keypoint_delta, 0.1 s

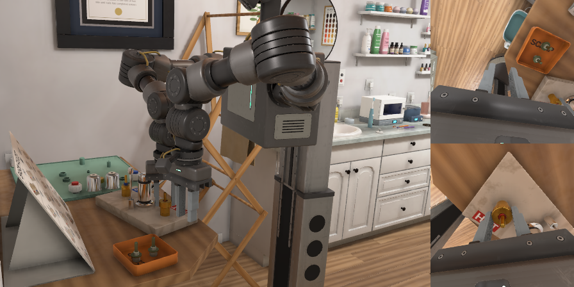R -131 476 1180, 0 100 0, -98 0 -18, 36. L -52 389 897, 0 100 0, -71 0 71, 28. Base. Camera 550, 1 24 97, 100 -3 0

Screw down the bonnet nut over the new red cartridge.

R500500500489500477511500522 L500500500497500504503500497
